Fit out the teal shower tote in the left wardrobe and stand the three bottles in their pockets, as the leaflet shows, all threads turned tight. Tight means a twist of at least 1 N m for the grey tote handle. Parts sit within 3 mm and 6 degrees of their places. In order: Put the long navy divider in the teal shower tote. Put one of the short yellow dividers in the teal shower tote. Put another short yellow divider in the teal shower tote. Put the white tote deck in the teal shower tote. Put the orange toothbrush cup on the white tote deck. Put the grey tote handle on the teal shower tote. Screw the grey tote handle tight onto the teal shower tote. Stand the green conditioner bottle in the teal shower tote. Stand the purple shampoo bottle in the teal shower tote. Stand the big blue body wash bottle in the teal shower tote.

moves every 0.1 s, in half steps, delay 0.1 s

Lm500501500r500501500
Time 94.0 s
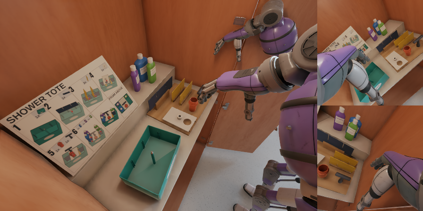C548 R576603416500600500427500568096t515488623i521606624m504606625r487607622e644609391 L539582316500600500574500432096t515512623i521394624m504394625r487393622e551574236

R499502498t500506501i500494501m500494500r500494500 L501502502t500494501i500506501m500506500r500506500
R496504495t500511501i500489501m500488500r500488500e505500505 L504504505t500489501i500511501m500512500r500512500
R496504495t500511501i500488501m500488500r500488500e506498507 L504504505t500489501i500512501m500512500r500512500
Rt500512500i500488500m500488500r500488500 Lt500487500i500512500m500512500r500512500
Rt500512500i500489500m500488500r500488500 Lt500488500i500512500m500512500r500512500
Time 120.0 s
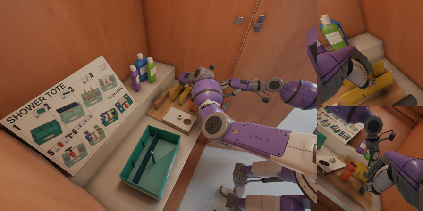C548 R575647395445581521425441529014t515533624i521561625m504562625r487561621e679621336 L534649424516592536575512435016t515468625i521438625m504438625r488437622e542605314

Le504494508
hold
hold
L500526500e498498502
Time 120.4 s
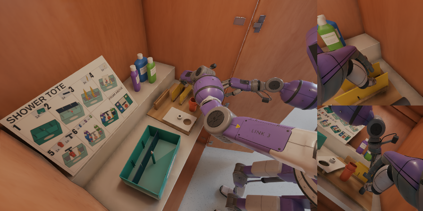C548 R574647395445581521425441529014t515533624i521561625m504562625r487561621e679621336 L535649425517592537575512435016t515468625i521438625m504438625r488437622e543604315

L500550500e500494506
L500560498e504494508
L500550500t500496500i500503500m500503500r500503500e509494510
L500532500t500493500i500505500m500505500r500505500e506494508
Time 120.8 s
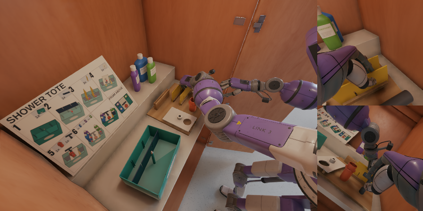C548 R574647395445581521424441529014t515533624i521561625m504562625r487561621e679621336 L535659425517592537575512435015t515468625i521438625m504438625r488437622e544603317

L500514500i500505500r500505500e500494504
Lt500494500i500505500m500505500r500505500e496492502
L498504498t500494500i500505500m500505500r500505500
Li500505500m500505500r500505500
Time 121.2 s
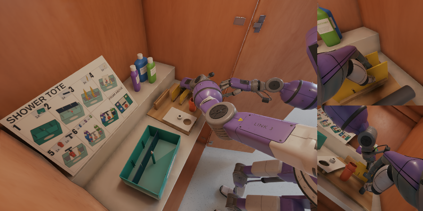C548 R574647395445581521425441529014t515533624i521561625m504562625r487561621e679621336 L535661425517592537575513435002t515461625i521444626m504445625r487444622e544602318

L500504500t500498499i500502499m500503500r500506500
Lt501493497i500504498m500501499r500505500
Lt501487495i499507497m500501498
L500504500t501483494i499509497m500502498
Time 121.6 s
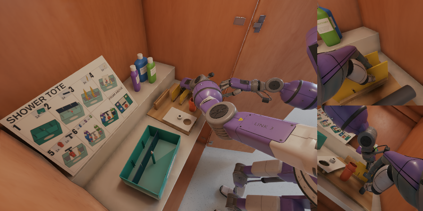C548 R575647395445581521424441529014t515533624i521561625m504562625r487561621e679621336 L535661425517592537575512435000t515460625i521444625m504446625r487449622e544602318

L500500500t501485494r501503498
L500490500t501486495m501503499
L500478500r501504498
L500462500r500503499e478486495
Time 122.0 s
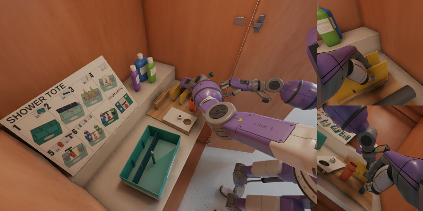C548 R574647395445581521424441529014t515533624i521561625m504562625r487561621e679621336 L535660425517592537575512435000t515459624i521445626m504446625r488449622e543601317

L500448500e474480494
L500430500e468474494
L500412502e462458496
L500406500e460446498
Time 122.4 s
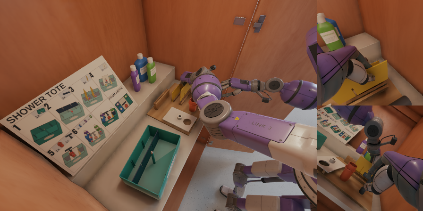C548 R574647395445581521424441529014t515533624i521561625m504562625r487561621e679621336 L535646425517591537575513435000t515459624i521445626m505446625r487450622e536596316

L500408500500500500500e466446500
L500426500e476458501
L500446500e482466503
L500470500e490478503
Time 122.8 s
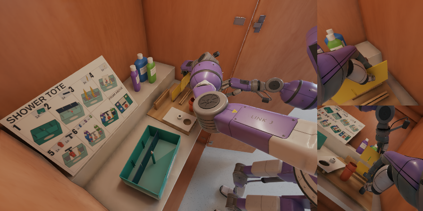C548 R574647395445581521424441529014t515533624i521561625m504562625r487561621e679620336 L535632425516591537575513435000t515459624i521445626m505446625r487450622e531588316

Le496490500
hold
hold
R498500498 L498500498 B500499500
R496500492 L496500494 B500497500
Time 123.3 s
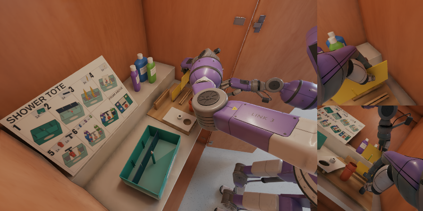C548 R574647395445581521424441529014t515533624i521561625m504562625r487561621e679621336 L535629425517591537575513435000t515459624i521445626m505446625r487450622e530585316

R493500486 L493500488 B500493500
R491500482 L491500482 B500490500
R487500481 L489500479 B500487500
R487500479 L487500479 B500486500
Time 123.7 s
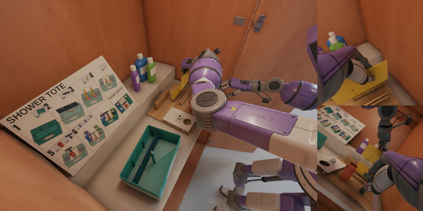C548 R574647395445581521425441529014t515533624i521561625m504562625r487561621e679622335 L535629425516591537575513435000t515459624i521445626m505446625r487450622e529586316

R487500477 L485500477 B500486500
R489500479 L489500479t500486495r501503498 B500487500
R489500481 L491500480 B500490500
R493500486 L493500486 B500493500
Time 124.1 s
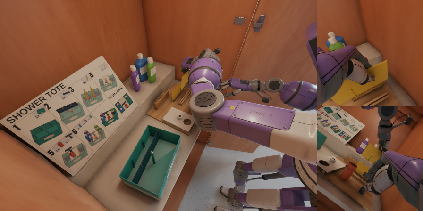C548 R575647395445581521425441529014t515533624i521561625m504562625r487561621e679623336 L535629425516591537575513435000t515459624i521444626m505447625r488450621e528587317

R496500492
L498500498r500501499
hold
hold
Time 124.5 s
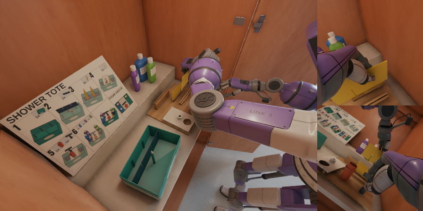C548 R574647394445581521425441529014t515533624i521561625m504562625r487561621e679623335 L535629425517591537575513435000t515459624i521444626m505447625r487449621e528587317

L500500500
hold
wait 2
Le494480502
Le486456507
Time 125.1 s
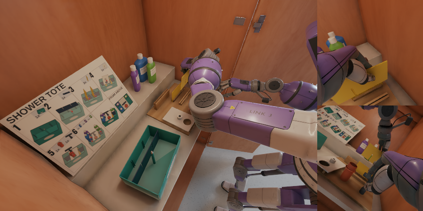C548 R574647395445581521425441529014t515533624i521561625m504562625r487561621e679623335 L535629425517591537575513435000t515459624i521444626m505447625r487449621e528587317

Le485438511
L500500500e491436513
Le495432514
Le501434516
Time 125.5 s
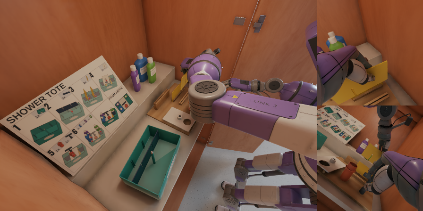C548 R574647395445581521425441529014t515533624i521561625m504562625r487561621e679623335 L535629425516591537575513435000t515459624i521444626m505447625r487449621e526577319

Le503442516
hold
hold
hold
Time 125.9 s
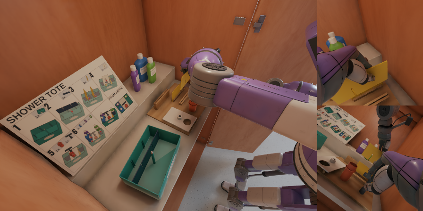C548 R574647395445581521424441529014t515533624i521561625m504562625r487561621e679623335 L535629425517591537575513435000t515459624i521444626m505447625r487449621e526566321

hold
L488500473500510500500e476506467
L477500443500522500500e454504435
L463498418500532502500
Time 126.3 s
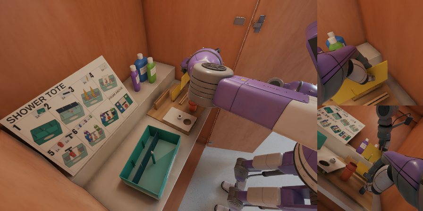C548 R574647395445581521425441529014t515533624i521561625m504562625r487561621e679623335 L534629423518591536573513433000t515459624i521444626m505447625r487449621e524566319

L461500406498538502500t499486495i500510496m500502499r500501500
L458500398498542502500e452456403
L460498400498542500500e467434420
L462498404498540500500r501503499e485410445
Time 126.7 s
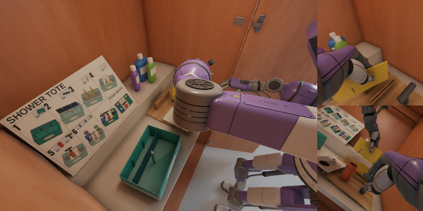C548 R574647395445581521425441529014t515533624i521561625m504562625r487561621e679622336 L526629402525592530551513415000t515459625i522445625m504446625r487448622e512559297

L465498412498538500500
L463496420500534500500e529376518
L462494426500528502500e522414505
L468498426498528500500e503466480
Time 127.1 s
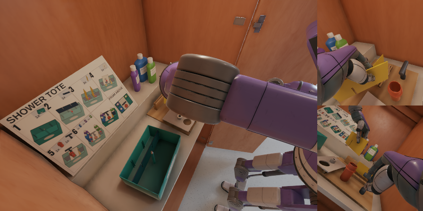C548 R574647395445581521425441529014t515533624i521561625m504562625r487561621e679623335 L520629387531592524531514406000t515459625i522445625m504446625r488449622e513542294

L467498420496532500500e487498455
L461500408496538502500e482510437
L458500400496542502500e482518433
L458502398498542500500e484524439
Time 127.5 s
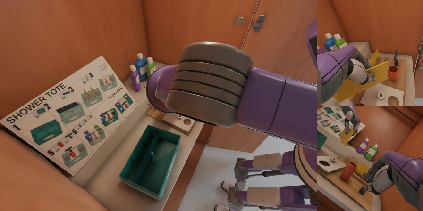C548 R574647395445581521425441529014t515533624i521561625m504562625r487561621e679623335 L513628370534593516509513401000t515459625i522445625m504446625r488449622e512539286

L458500400498542502500e489524443
L458500402498540502500e489534445
L458500402498540502500e489544447
L458502400498542500500e493548452
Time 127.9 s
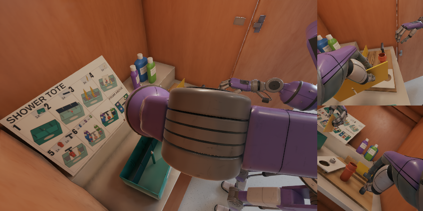C548 R574647395445581521425441529014t515533624i521561625m504562625r487561621e679623335 L503628346536593502476512404000t515459625i522445625m504446625r488449622e508547270

L458504402500542502500e496550460
L460514404500540502500e496554470
L472530431498528502500e497554484
L484546467498514500500e498554500
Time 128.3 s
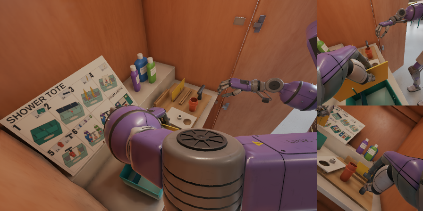C548 R574647395445581521425441529014t515533624i521561625m504562625r487561621e679623335 L496629328534594493453511413000t515459625i522445625m504446625r488449622e508555264

L494538492500506500500e498538506
L498520500
hold
Lt501486494r501504498
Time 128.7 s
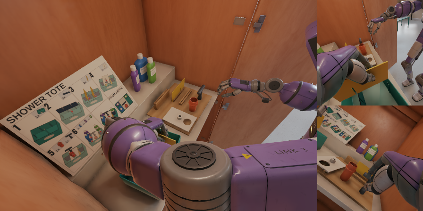C548 R574647395445581521424441529014t515533624i521561625m504562625r487561621e679623335 L494636324534594490447511416000t515459625i522445625m504446625r488449622e508562264

hold
L498502502496496502500
L496504502494490504500
L498506502494490506500i498508497r500502499
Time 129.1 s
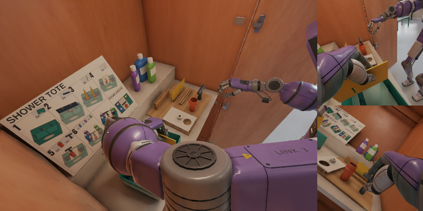C548 R574647395445581521425441529014t515533624i521561625m504562625r487561621e679623335 L494637324533594489448509415000t515459624i522445625m504446625r488449622e508562263

L500508500
L500512498
L502514498500500498500
L500512500498500496500
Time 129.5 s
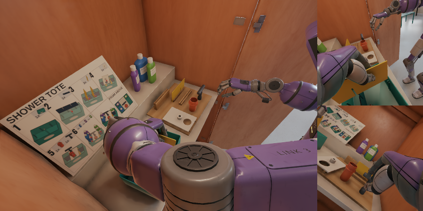C548 R574647395445581521425441529014t515533624i521561625m504562625r487561621e679623335 L494639324531594489451506413000t515459624i520445625m504446625r488449621e508562263

L498510502498500494500
L496508502498500492500
L494506504498500492500
L496504502
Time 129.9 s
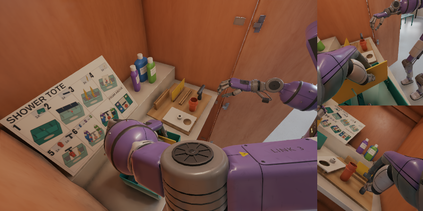C548 R574647395445581521424441529014t515533624i521561625m504562625r487561621e679623335 L493641324536592487452507413000t515459624i520445625m504446625r488449621e507565267

L498502502498500498500
hold
L500500500
hold
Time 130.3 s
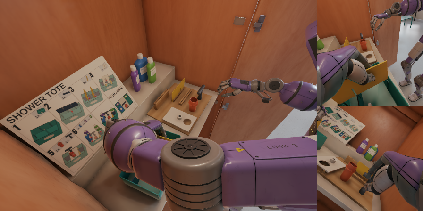C548 R574647395445581521425441529014t515533624i521561625m504562625r487561621e679623335 L493641324537592486452507413000t515459624i520445625m504446625r488449621e507566268

Lt500486495i500509496m499501499
hold
L500498498502504500500
L500500498506508496500
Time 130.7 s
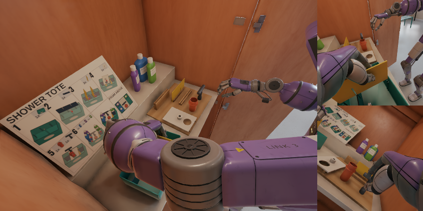C548 R574647395445581521425441529014t515533624i521561625m504562625r487561621e679623335 L493641324537592486452507413000t515459624i521445625m503446625r488449622e507566268

L500502498506508496500
hold
hold
L500506502500498502500
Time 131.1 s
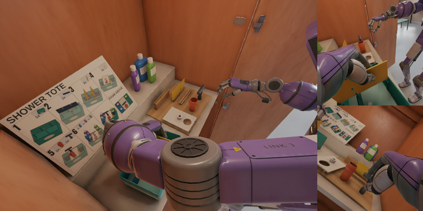C548 R574647395445581521424441529014t515533624i521561625m504562625r487561621e679623335 L493641324539591487448510415000t515459624i521445625m503446625r488449622e508567269

L500512504498498502500
L500516502
L500516500
hold
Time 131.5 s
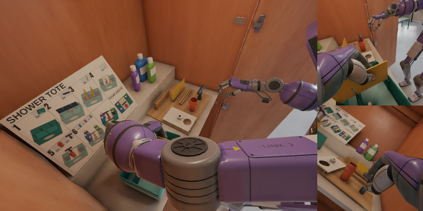C548 R574647395445581521425441529014t515533624i521561625m504562625r487561621e679623335 L493644324538592487449509415000t515459624i521445625m503446625r488449622e508569270

L500504500
hold
hold
L500502500500498500500
L500504498
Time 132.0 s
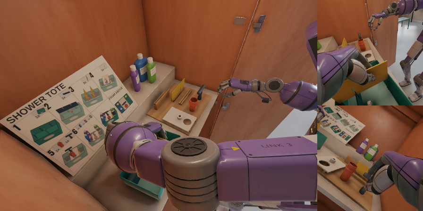C548 R574647395445581521425441529014t515533624i521561625m504562625r487561621e679623335 L493645324538592487449509414000t515459624i521445625m503446625r488449622e508569270

L500506498
L500508500
hold
L500504500500500502500
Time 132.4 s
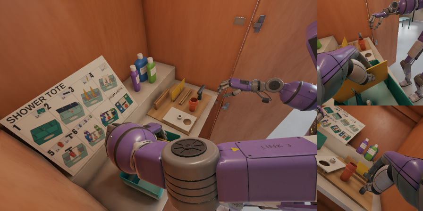C548 R574647395445581521425441529014t515533624i521561625m504562625r487561621e679623335 L493646324538592487450509414000t515459624i521445625m503446625r488449622e508570270

hold
hold
L502498500
L502496500
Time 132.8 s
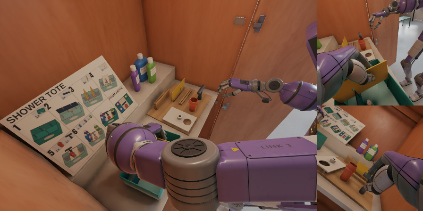C548 R574647395445581521425441529014t515533624i521561625m504562625r487561621e679623335 L493646324537592487450509414000t515459624i521445625m503446625r488449622e508570270

L500496498502500502500
L500496496504500504500
hold
L500500500
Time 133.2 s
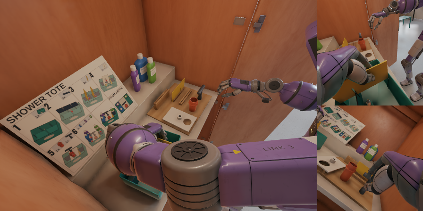C548 R574647395445581521425441529014t515533624i521561625m504562625r487561621e679623335 L493645324536593489449509414000t515459624i521445625m503446625r488449622e508569268

L500504500502500502500
L500506500
hold
hold
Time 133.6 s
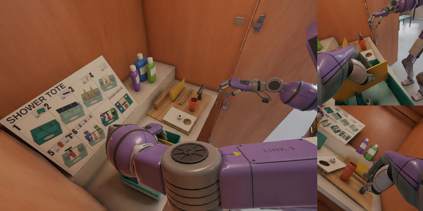C548 R574647395445581521425441529014t515533624i521561625m504562625r487561621e679623335 L493646324535593490449510414000t515459624i521445625m503446625r488449622e508569267

hold
L502522502498500500500
L504540504496500500500
L502538504
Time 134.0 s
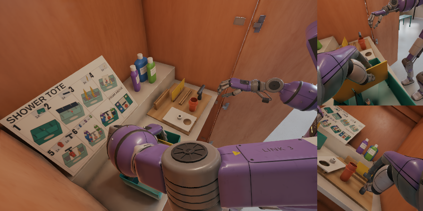C548 R574647395445581521424441529014t515533624i521561625m504562625r487561621e679623335 L493650324535593488449509414000t515459624i521445625m503446625r488449622e508572269

L500520502498500500500
L500510500
L500506500
L498506500500500502500
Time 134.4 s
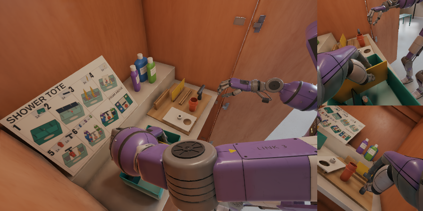C548 R574647395445581521425441529014t515533624i521561625m504562625r487561621e679623335 L493653324535593488449508414000t515459624i521445625m503446625r488449622e508574271

L498506500
hold
L500502500
hold
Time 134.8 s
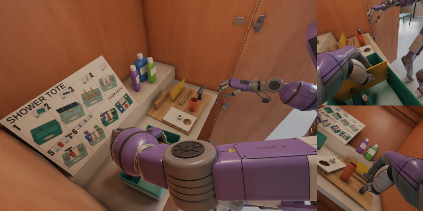C548 R574647395445581521425441529014t515533624i521561625m504562625r487561621e679623335 L493654324535593488449507414000t515459624i521445625m503446625r488449622e508574271

hold
L500506502490500505500
L500510504480500507500
L500512506475500509500
L500516504475500509500e501496524
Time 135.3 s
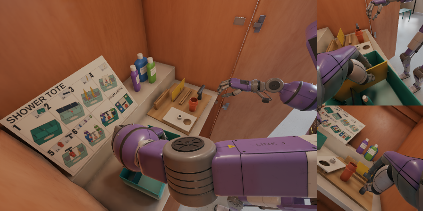C548 R574647395445581521425441529014t515533624i521561625m504562625r487561621e679623335 L493655324532593479449498414000t515459624i521445625m503446625r488449622e508573273

L500524502480500507500e503510522
L500532502488500505500t500487495m501501500r500504498e505522518
L500532500e507526512
L500526500e506524506
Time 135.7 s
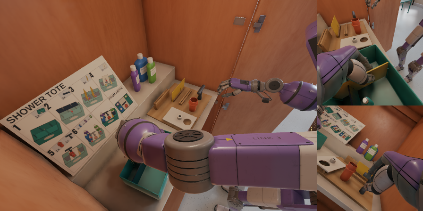C548 R574647395445581521425441529014t515533624i521561625m504562625r487561621e679623335 L493661324528591468449486415000t514460624i521446625m504446625r487448622e509577279

L500514500
hold
Lt500485495i500507498
hold
L500502498t500489497i500505499r501502499
Lt500496499i499502499r500501500
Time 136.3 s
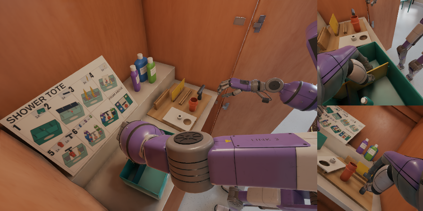C548 R574647395445581521425441529014t515533624i521561625m504562625r487561621e679623335 L493663324527591468449486415000t514460625i521446625m504446625r487449621e510578279

Lt500501500i499500500m500499500r500499500
Lt500501499i500499499m500498500r500499500
Lt500502499i500498499m500497500r500498500
Lt500502499i500497499m500497500r500497500
Lt500506500i500494500m500495500r500493500
